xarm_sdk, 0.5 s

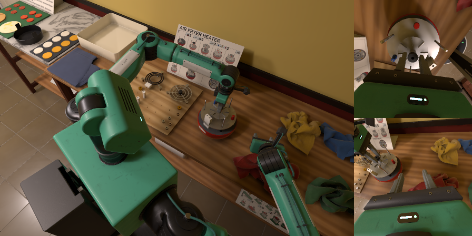R 567 -217 1101, 69 42 -59, 52 -85 0, 52. L 618 41 1020, 1 1 -100, -92 -39 -1, 34. Base. Camera -10 -323 1887, 40 43 -81, 74 -67 1
right.set_servo_cartesian([567.1, -216.5, 1100.7, -179.9, -53.9, 31.4])
right.set_gripper_position(401)
left.set_servo_cartesian([618.0, 40.5, 1020.2, -179.4, 0.4, -67.2])
left.set_gripper_position(262)
base.move(0.0, 0.0, 0.0)

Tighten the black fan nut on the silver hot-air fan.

right.set_servo_cartesian([567.3, -216.3, 1100.9, -180.1, -53.9, 31.5])
left.set_servo_cartesian([617.8, 39.5, 1020.8, -179.4, 0.0, -5.3])
base.move(0.0, 0.2, 0.0)
